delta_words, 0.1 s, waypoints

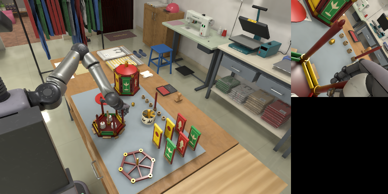R -100 822 828, -3 100 -7, 62 7 78, 6, tips 13 26 105, 20 45 105, 5 46 105, -8 36 47. Base. Camera 931, 3 63 78, 100 -5 0

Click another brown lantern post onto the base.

R down 1 tipaway 0 open 5t500498500i500503500m500503500r500500500 B500500500
